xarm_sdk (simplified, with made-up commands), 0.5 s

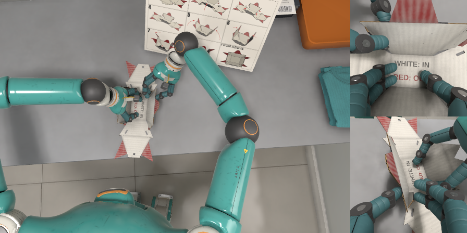R 507 -51 873, -46 43 -78, 22 90 37, 17, tips 0 -18 145, 12 17 146, -12 16 146. L 467 9 841, 7 -38 -92, -100 -2 -7, 38, tips 0 28 146, 12 -27 147, -12 -27 147. Base. Camera 242 -149 1772, 21 2 -98, 8 -100 0
right.set_servo_cartesian([507.2, -50.6, 873.3, 154.4, -30.4, 180.0])
right.set_gripper_position(115)
right.move_thumb(0.0, -17.9, 145.0)
right.move_index(11.5, 16.8, 146.4)
right.move_middle(-11.5, 15.8, 146.3)
left.set_servo_cartesian([466.6, 9.4, 841.4, -175.5, -22.3, -90.7])
left.set_gripper_position(254)
left.move_thumb(0.0, 28.0, 145.6)
left.move_index(11.5, -26.7, 146.5)
left.move_middle(-11.5, -26.9, 146.6)
base.move(0.0, 0.0, 0.0)

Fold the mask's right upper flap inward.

right.set_servo_cartesian([511.5, -47.2, 874.6, 156.2, -32.1, 176.6])
right.set_gripper_position(192)
right.move_thumb(0.0, -23.5, 145.5)
right.move_index(11.5, 22.0, 146.4)
right.move_middle(-11.5, 21.6, 146.7)
left.set_servo_cartesian([465.8, 9.7, 830.2, -176.2, -22.2, -90.4])
left.set_gripper_position(302)
left.move_thumb(0.0, 30.7, 146.5)
left.move_index(11.5, -26.3, 146.5)
left.move_middle(-11.5, -35.6, 149.0)
base.move(-0.1, -0.1, 0.0)
